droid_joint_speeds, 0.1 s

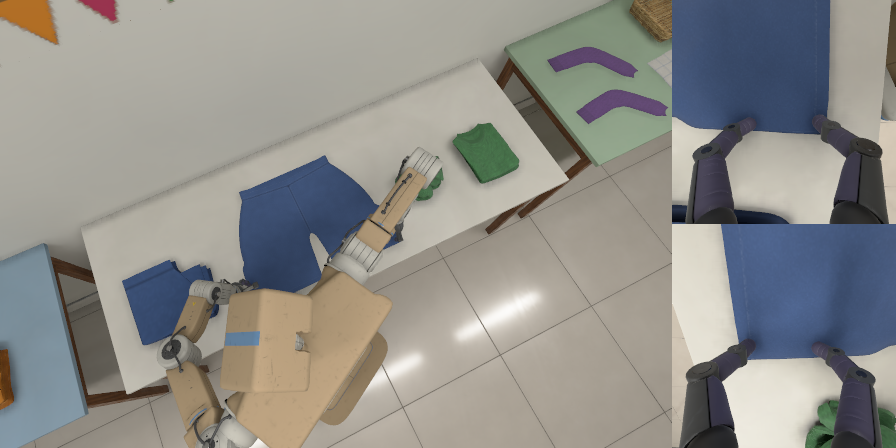R joints 7 99 -92 112 -5 -12 120, 38 -545 17, 0 0 -100, 88 -48 0, 66, tips 0 -41 146, 0 41 146. L joints 66 -7 -100 59 -62 -5 125, 321 -27 16, -13 -23 -96, -88 48 0, 66, tips 0 42 146, 0 -41 146. Torso joints 569. Base. Camera -96 -38 1512, 21 -25 -94, -81 -58 -2

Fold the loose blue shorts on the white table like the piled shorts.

[-0.02, -0.01, -0.03, 0.00, 0.05, -0.01, -0.01, 0.47, 0.000, 0.000, 0.000, 0.000, 0.000, 0.000, -0.01, 0.03, 0.01, 0.05, 0.00, -0.03, 0.02, 0.48, 0.000, 0.000, 0.000, 0.000, 0.000, 0.000, 0.000, 0.000, 0.000, 0.00]
